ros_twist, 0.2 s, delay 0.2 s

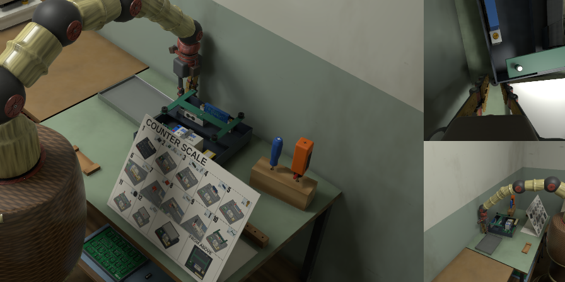R 782 -170 24, 1 0 -100, -90 44 -1, 27. Base. Camera -845 -790 1367, 72 22 -66, 36 -93 8

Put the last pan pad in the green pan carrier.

twist: {linear: {x: 0.001, y: -0.002, z: -0.002}, angular: {x: 0.01, y: 0.01, z: 0.00}}
gripper: {position: 0.011}
cmd_vel: {linear: {x: 0.000, y: 0.000}, angular: {z: 0.00}}
